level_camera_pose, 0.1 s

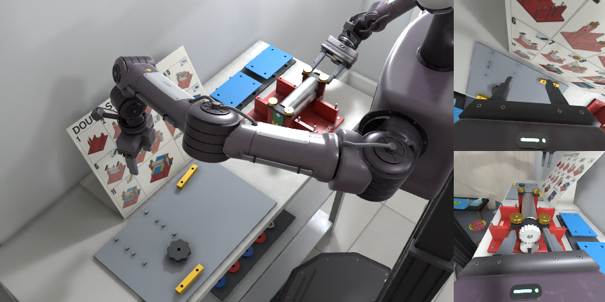R 293 1094 1205, -64 34 -69, -76 -14 64, 56. L -221 1019 808, 0 100 0, 31 0 95, 70. Base. Camera 1206, 0 77 63, 100 0 0
R573774551436534431424486564056 L445755452500600500531500595070 B500500500

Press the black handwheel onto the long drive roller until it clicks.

R574773552 L445755451500600500531500595070
